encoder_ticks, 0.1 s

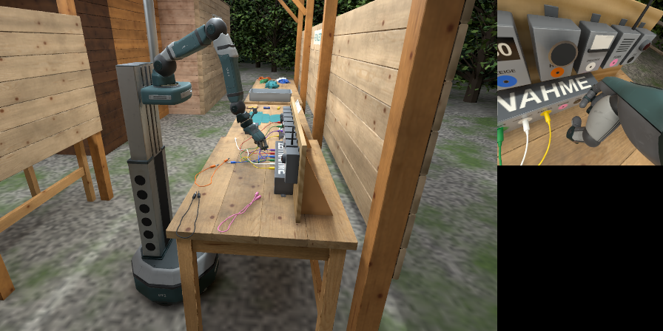R joints 18 56 113 -22 42, 566 -127 1011, 18 36 -91, 62 -76 -18, 12, tips 17 28 107, 18 66 108, 7 44 74. Torso joints 915. Base. Camera 622 -1512 1509, -8 92 -39, 100 9 1
2251,2684,3336,1795,2525,12,17,28,107,18,66,108,7,44,74,915,0,0,2048

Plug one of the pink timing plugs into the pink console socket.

2321,2700,3315,1768,2258,12,18,28,107,18,66,108,7,44,73,915,0,0,2048
